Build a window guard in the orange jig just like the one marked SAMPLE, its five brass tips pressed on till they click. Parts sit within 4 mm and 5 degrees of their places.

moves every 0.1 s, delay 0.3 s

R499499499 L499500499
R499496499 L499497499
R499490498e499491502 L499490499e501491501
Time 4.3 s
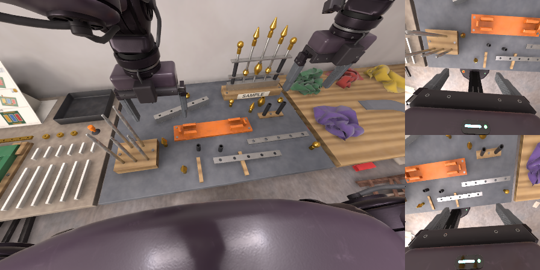C557 R573563328500600500600500510110e598492257 L473568307500600500599500510110e420481246

R499484498e500484502 L499484498e500484502
R499484498e500484502 L499485498e500483503
R499491498e499491503 L499492498e501491503
R499497499
hold
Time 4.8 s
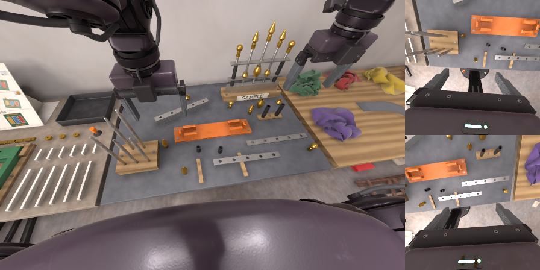C557 R573563328500600500600500510110e598493256 L473568307500600500599500510110e420481246

hold
hold
hold
B504500506
B512499521
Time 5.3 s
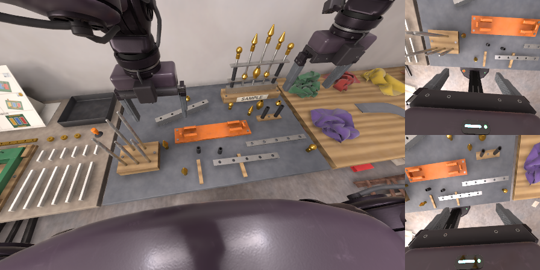C557 R573563328500600500600500510110e598492256 L473568307500600500599500510110e420481246

B522498538
B527498546
B525498542
B515499526
hold
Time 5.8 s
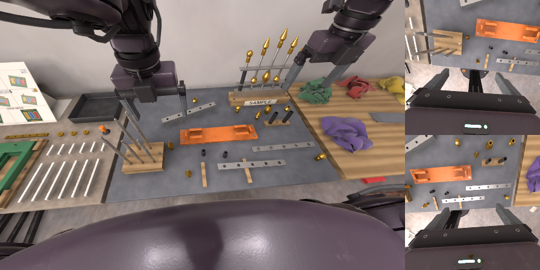C557 R573563329499600500600500510110e598492255 L473568308500600500599500510110e421481248

hold
hold
hold
hold
hold
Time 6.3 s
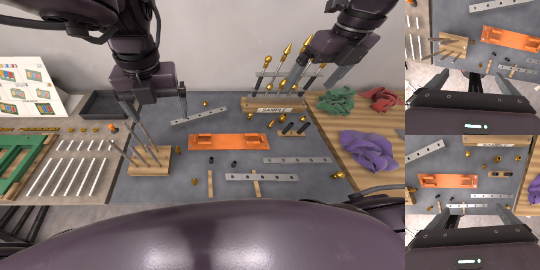C557 R574562327500600500600500510110e599492254 L473568305500600500600500510110e420480244

hold
hold
hold
hold
hold
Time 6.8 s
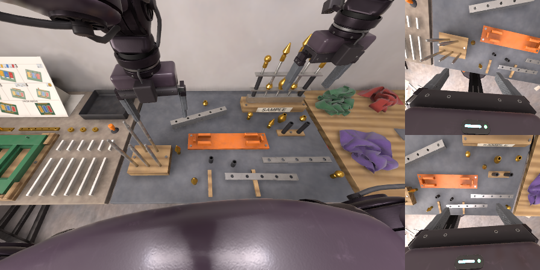C557 R573563328500600499600500510110e598492256 L473568306500600499599500510110e421481245

R500500501
R503500500500501500500
R507499497501502501500
R510497495502503501500
R513498494502504501500e506502491
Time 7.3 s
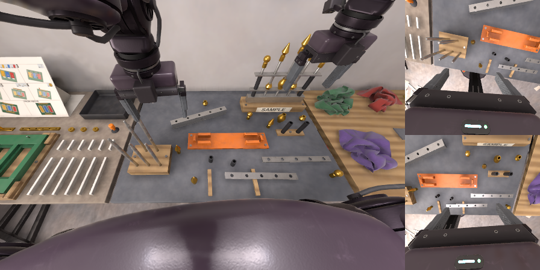C557 R574563328500600500600500510110e598492257 L473568307500600500599500510110e420481246

R515499494502504502500e506502489
R517500494502504503500e509505488
R519501493502505503500e511508487
R520502491502506503500e513509485
R520504489503505504500e514511484
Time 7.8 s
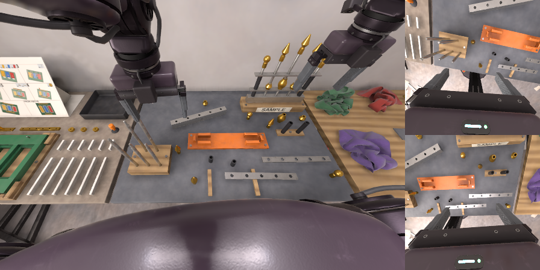C557 R581563327496600503600504503110e602494252 L473568307500600500599500510110e420481246

R520506488503505505500e515514483
R519509488502505505500e515516484
R517512488502505506500e515518485
R513515489502504507500
R510518489502503507500
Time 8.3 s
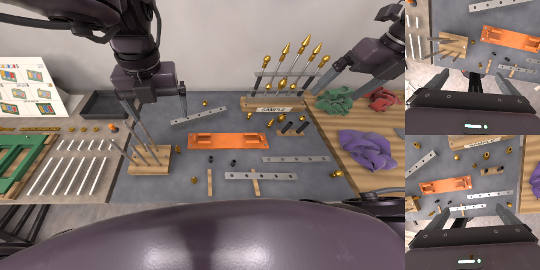C557 R592565322489599509599512494110e610500242 L473568307500600500599500510110e420481246

R505521490501502508500
R500522491501501508500
R495524493501500508500e514529494
R489525494501498509500e515534498
R484525497501497509500e513534502
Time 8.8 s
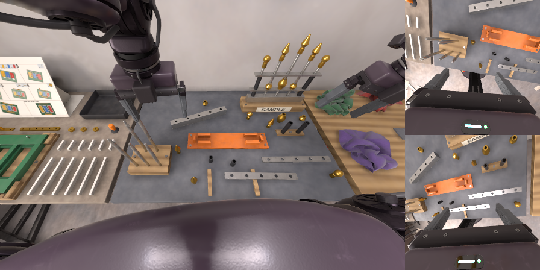C557 R598574317476596513596525489110e619513233 L473568307500600500599500510110e420481246

R479525498500496508500e511532506 L499500499
R474525499500494507500e510532510
R469524500501492507500e508532513
R466522501501491506500e506530517
R464519501501490505500e504526520
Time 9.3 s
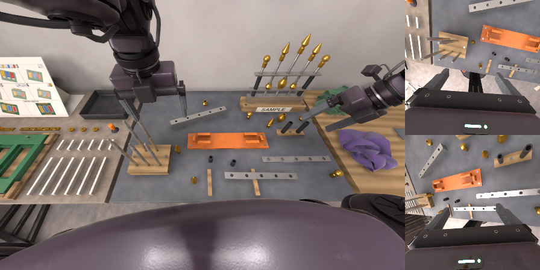C557 R590590315459590512590542494110e625530232 L473568307500600500599500510110e420481246

R462516501501489504500e502522524
R461514500501488502500e500518527
R462511499501487500500e498512530
R464510497502486499500e497510529
R467508497503486498500e496507528
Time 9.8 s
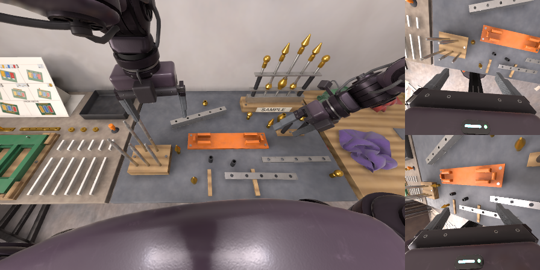C557 R571601317448586505585551512110e629546241 L473568307500600500599500510110e420481246

R470507495502487497500e494501528 Le501500503
R474506495503487495500e493496527
R476506495504486493500e493491528
R482505495503488492500e492488526
R488505495503489492500e492488522
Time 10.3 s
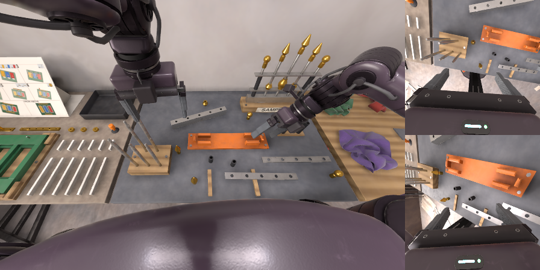C557 R555606316451587496582548532110e627550255 L473568307500600500599500510110e420481246

R492504495504489492500e490484519
R497503496504491491500e491482516
R500503497504492491500e491482514
R502503498504493491500e490483513
R505501499503494491500e491482511
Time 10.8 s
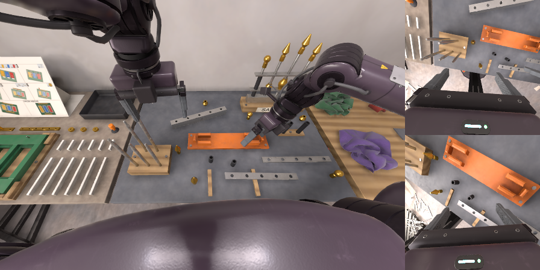C557 R547610314468594492577532555110e623543268 L473568307500600500599500510110e420481246

R507500499503495491500e491480508
R508500499503495492500e492483506
R509500500503496492500e493485505
R509499500503497493500e492485504
R508498500503498494500e494487502
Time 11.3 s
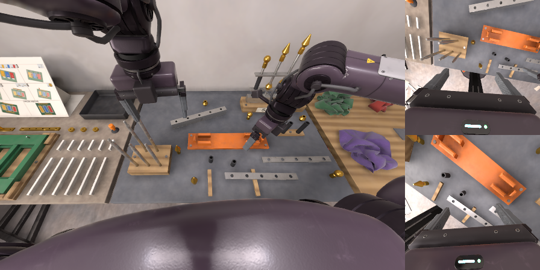C557 R549611314485599495574515566110e619533274 L473568307500600500599500510110e420481246

R507498500502498495500e495489502
R506499500502499496500e495490501
R505499500502499496500
R503498500
hold
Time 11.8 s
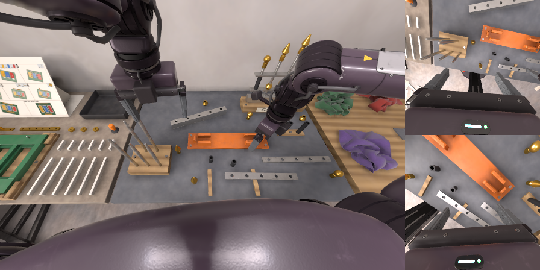C557 R554611314496600498572504570110e616527275 L473568307500600500599500510110e420481246

R500499499
hold
hold
hold
hold
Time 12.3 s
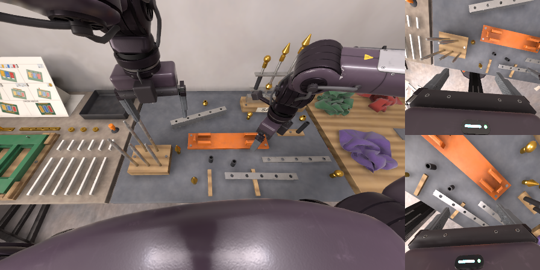C557 R556611315500600500571500570110e615525274 L473568307500600500599500510110e420481246

hold
R498499498
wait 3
B504496500
B511487500
R500500500 B516480501
B515481501
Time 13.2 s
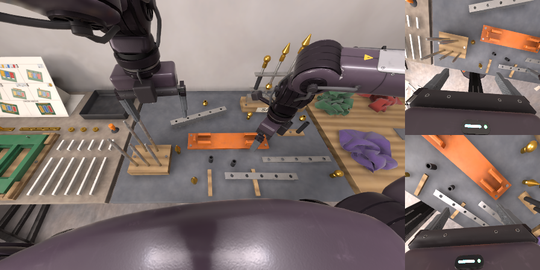C557 R556611314500600500571500570110e615525274 L473568307500600500599500510110e420481246

hold
hold
hold
hold
hold
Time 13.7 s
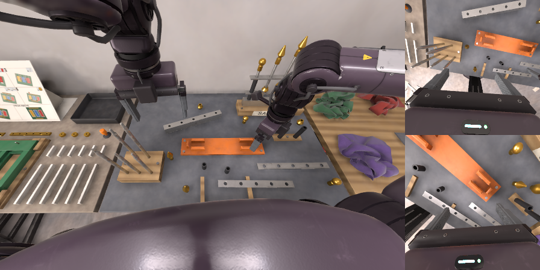C557 R555611313499600499571502570110e613524272 L472568306499600499599501510110e418480244

hold
hold
hold
hold
hold
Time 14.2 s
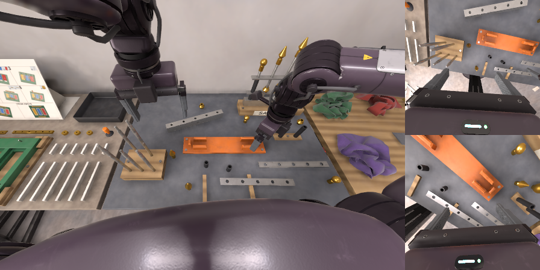C557 R556610315500600500571500570110e616525275 L473568307500600500599500510110e421481247

R498498498
R500494500e499494502 L499494500e502494503
R500486500e499485502 L500486501e502486503
R500480499e499480501 L500480499e502480502
R499478498e499479501 L499479498e501479502
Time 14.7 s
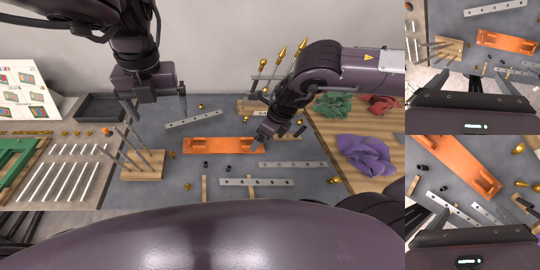C557 R556610314500600500571500570110e616525275 L473568307500600500599500510110e420481246

R499482498e499481502 L499482497e501482503
R499490498e498489502 L499490498e501490503
hold
hold
hold
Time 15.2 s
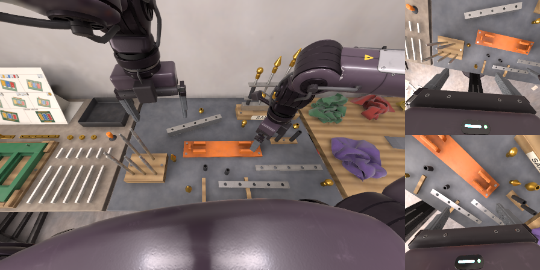C557 R556611314500600500571500570110e615525275 L473568307500600500599500510110e420481246

hold
hold
R499496499e499496502 L498496498e501496502
R499489499e499489502 L499489499e502489502
R499483499e499483502 L499483499e502483502
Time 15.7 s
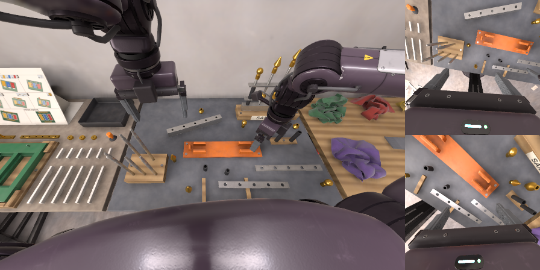C557 R556611314500600500571500570110e615525274 L473568307500600500599500510110e420481246

R499482499e499482502 L499483498e501483502
R499487498e499486502 L499487498e501487503
R499494498
hold
hold
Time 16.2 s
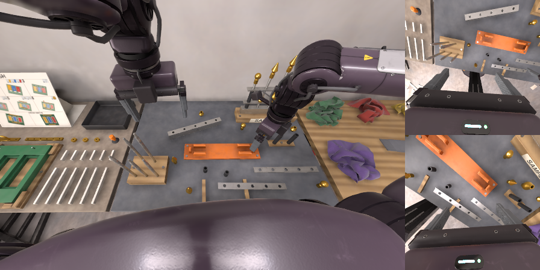C557 R556611314499600500571500570110e615525274 L473568307500600500599500510110e420481246

hold
hold
B500502500
B501509499
B502517498
B502518498
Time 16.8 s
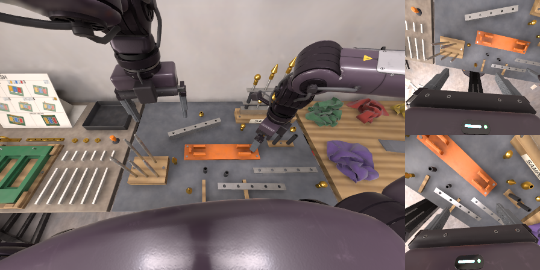C557 R556611314500600500571500570110e615525274 L473568307500600500599500510110e420481246

hold
hold
hold
hold
hold
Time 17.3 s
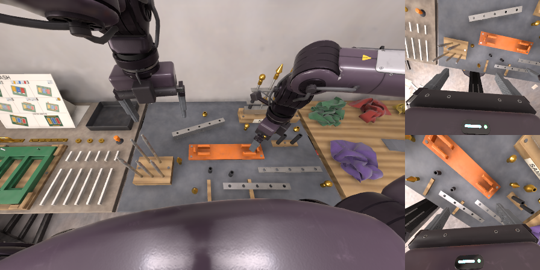C557 R555611314500600500571500570110e615524275 L472568307500600500599500510110e420481246

hold
hold
hold
hold
hold
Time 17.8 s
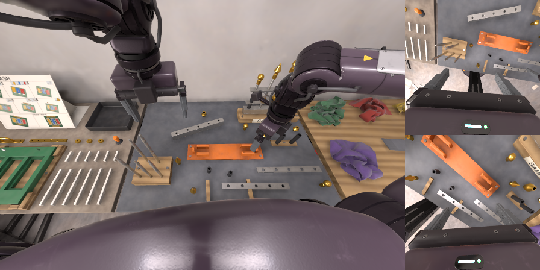C557 R555611314499600500571501570110e614525275 L473568307499600500599501510110e419481246

R494504504500496500460
R485510511500492500460
R475516520500488500460
R467520526500484500500
R464523528501482500460 L497500499
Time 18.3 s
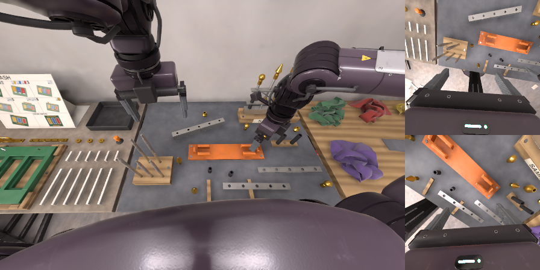C557 R554612315499600500569500572110e614524276 L473568307500600500599500510110e420481247

R465523529501481500460e463508536
R465523529501480500500e462513534
R465524528501481501500e460512530
R465524529501481501500
R465524530501481500500
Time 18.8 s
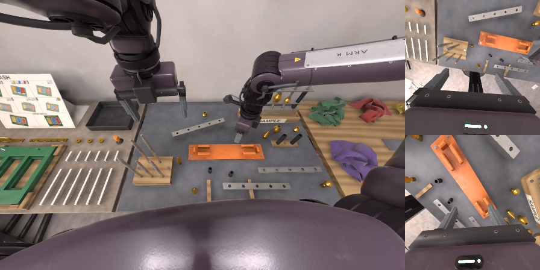C557 R539623329500600499545501589070e597523295 L473568307500600500599500510110e421481246

R464524529501481500500
R464523530501481500500
R465523530501481500500e453526514
R466523529501481500500e452529510
R467523528501481500500e452532506
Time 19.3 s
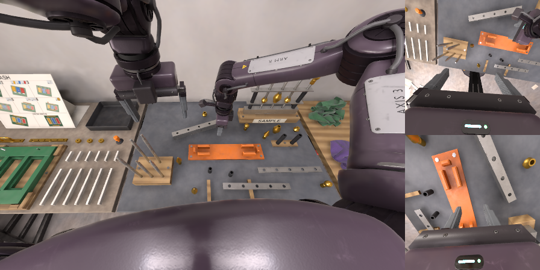C557 R521635344500600499514501599052e573531309 L473568306500600500599500510110e420481246

R469521527501483500500e451535501
R476517520501487501500e460530498
R485511513501491500500e470521496 Le502501503
R494504507501496500500
hold
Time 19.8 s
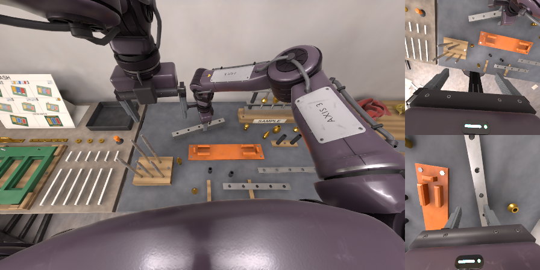C557 R500650362500600500475500597052e547546314 L473568306500600500599500510110e420481246

hold
R503499498500500500500
hold
R501501499
R500507498
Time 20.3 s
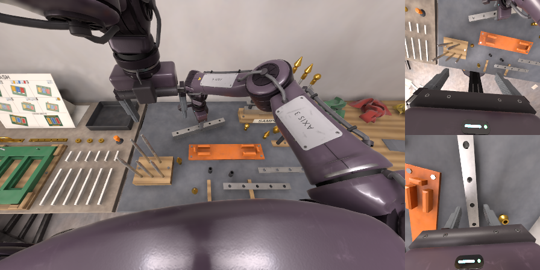C557 R496653366500600500467500594052e540551313 L473568306500600500599500510110e420481246

R500513497e493518498
R500518498e491522497
R501520498500500500460
R500517498500500500460
R501511499500500500460
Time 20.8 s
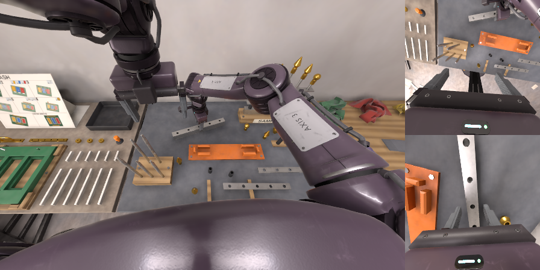C557 R496657366500600500466500594052e539555313 L473568306500600500599500510110e420481246

R501506498
R501501498500500500462
hold
hold
hold
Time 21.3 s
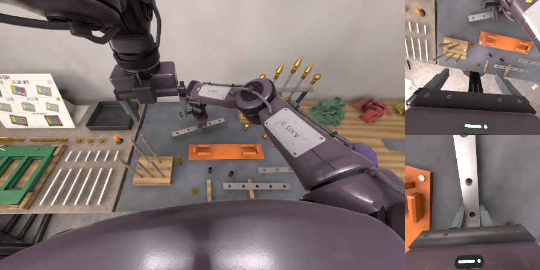C557 R496664366500600499466501594030e535561311 L473568306500600500599500510110e421481246

hold
R501491498
R503481497
R508469493501502500500
R515464484500504500500
R525472475500506500500
